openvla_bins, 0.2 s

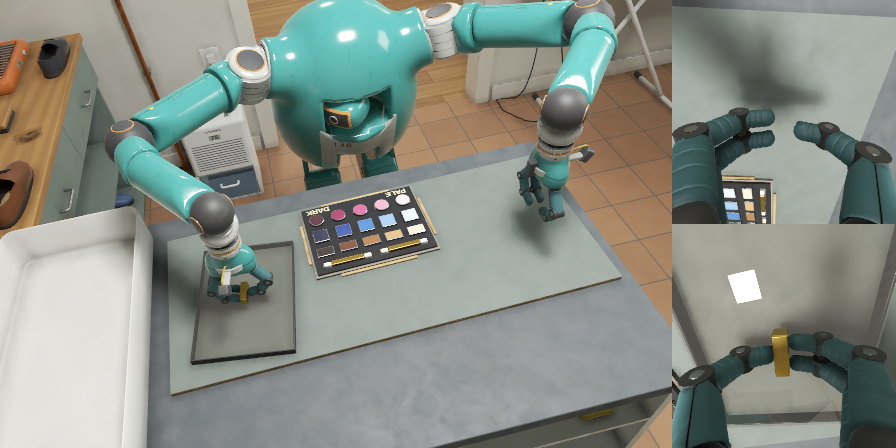R -180 140 1051, 10 67 74, -99 11 3, 12, tips 0 -17 129, 12 12 131, -12 12 131. L 394 -31 1044, 10 66 74, 22 71 -67, 17, tips 0 18 129, 12 -17 130, -12 -16 130. Base. Camera 877, -10 -67 -74

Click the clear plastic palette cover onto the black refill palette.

128 128 128 128 128 128 0 128 135 124 128 126 125 128 126 125 128 128 128 128 128 128 34 128 128 128 128 128 128 128 128 128 128 128 128
